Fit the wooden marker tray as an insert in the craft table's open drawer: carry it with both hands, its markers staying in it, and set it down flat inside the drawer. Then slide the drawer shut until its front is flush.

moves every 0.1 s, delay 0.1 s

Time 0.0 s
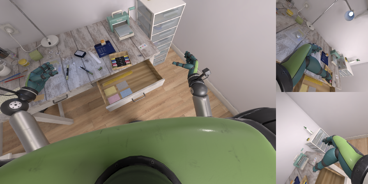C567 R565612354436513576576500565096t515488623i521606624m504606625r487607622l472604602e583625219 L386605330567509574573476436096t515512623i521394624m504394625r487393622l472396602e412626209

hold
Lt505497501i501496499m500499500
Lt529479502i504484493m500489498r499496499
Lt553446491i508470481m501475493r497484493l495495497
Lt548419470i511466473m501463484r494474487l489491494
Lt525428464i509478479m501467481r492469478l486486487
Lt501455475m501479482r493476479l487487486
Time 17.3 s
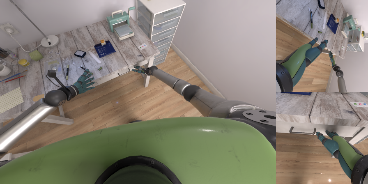C567 R497694374454586479479512597047t569588587i534643597m506656597r477648593l450624582e572615297 L439624327585520548547432444047t569412587i534354594m506345601r477352593l450376581e367586218

R495496513m504508488
R495496511
R496497509
Rm503511483
Rm503513480
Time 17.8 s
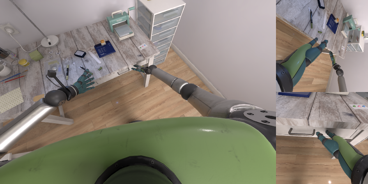C567 R496693377453586482481510598045t569588587i534643597m506652604r477648593l450624582e568615299 L439624327585520548547432444047t569412587i534354594m506345601r477352593l450376581e367586218

Rm503514478
Rm503515477
Rm503515476
R499496500m503515474
R504495492m503516474
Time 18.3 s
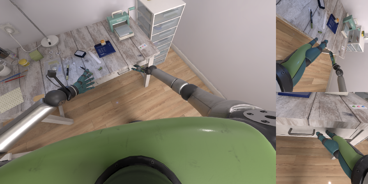C567 R496694377453586483481509598045t569588587i534643597m506653602r477648593l450624582e569615299 L439624327585520548547432444047t569412587i534354594m506345601r477352593l450376581e367586218

R512491481m503514476
R519489471e540502481
R523489465m499496508 L500500500
R523486466m498490519
R523481468m498490518
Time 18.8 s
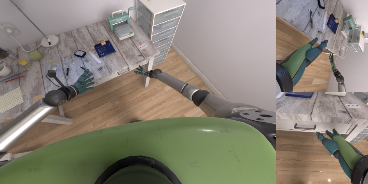C567 R504689363453586481479510597051t569588587i534643597m508665583r477648593l450624582e584616290 L439624327585520548547432444047t569412587i534354594m506345601r477352593l450376581e367586218

R523478470
R522477473
R519478478
R513483485
R508489491
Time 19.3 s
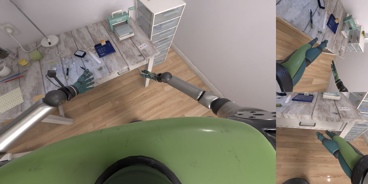C567 R516677349453586481479510597047t569588587i534643597m506657597r477648593l450624582e603613278 L439624327585520548547432444047t569412587i534354594m506345601r477352593l450376581e367586217

R504495496
hold
hold
hold
hold
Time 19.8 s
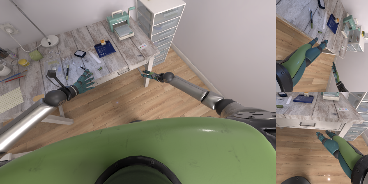C567 R517675348453586480479511597047t569588587i534643597m506657597r477648593l450624582e606611276 L439624327585520548547432444047t569412587i534354594m506345601r477352593l450376581e367586217

hold
hold
hold
hold
hold
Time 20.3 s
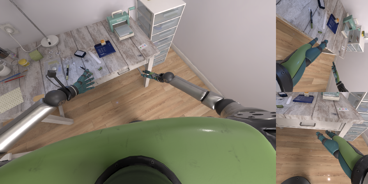C567 R517675348453586480479511597047t569588587i534643597m506657597r477648593l450624582e606611276 L439624327585520548547432444047t569412587i534354594m506345601r477352593l450376581e367586217

done
